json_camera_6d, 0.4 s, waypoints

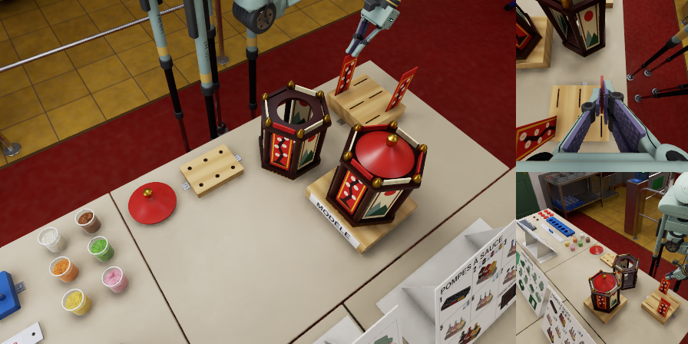R 296 -372 1068, -45 71 54, -57 -69 44, 3. Base. Camera 902, 2 -55 -84
{"arm": {"position": [0.296, -0.372, 1.068], "rotation": [-0.688, 0.107, -0.717, -0.569, -0.692, 0.443], "gripper": 0.003}, "base": [0.000, 0.000, 0.000]}

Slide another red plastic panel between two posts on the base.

{"arm": {"position": [0.294, -0.407, 1.003], "rotation": [-0.678, 0.120, -0.725, -0.588, -0.681, 0.436], "gripper": 0.000}, "base": [0.000, 0.000, 0.000]}
